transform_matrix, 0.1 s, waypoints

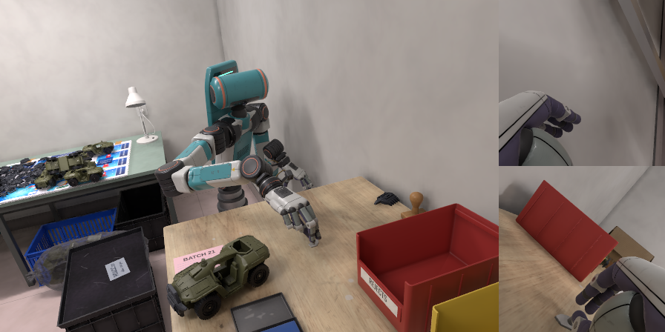R 655 -605 900, 41 -23 -88, 77 -44 47, 11, tips 18 53 116, 21 80 123, 4 78 123, -9 32 78, -18 32 70. L 380 -18 659, 0 0 -100, -100 0 0, 93, tips 15 10 122, 21 -103 119, 4 -105 123, -13 -106 119, -28 -102 98. Camera 913 -1237 1403, -49 77 -41, 87 48 -12
right matrix: 0.495 0.767 0.410 0.655 0.869 -0.438 -0.230 -0.605 0.003 0.470 -0.883 0.900; gripper: 0.011; thumb: 0.018 0.053 0.116; index: 0.021 0.080 0.123; middle: 0.004 0.078 0.123; ring: -0.009 0.032 0.078; little: -0.018 0.032 0.070
left matrix: -0.001 -1.000 0.000 0.380 -1.000 0.001 0.000 -0.018 0.000 0.000 -1.000 0.659; gripper: 0.093; thumb: 0.015 0.010 0.122; index: 0.021 -0.103 0.119; middle: 0.004 -0.105 0.123; ring: -0.013 -0.106 0.119; little: -0.028 -0.102 0.098

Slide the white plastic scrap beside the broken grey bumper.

right matrix: 0.492 0.768 0.409 0.659 0.870 -0.436 -0.229 -0.603 0.003 0.469 -0.883 0.890; ring: -0.009 0.032 0.077; little: -0.018 0.033 0.070
left matrix: 0.000 -1.000 0.000 0.382 -1.000 0.000 0.000 -0.017 0.000 0.000 -1.000 0.659
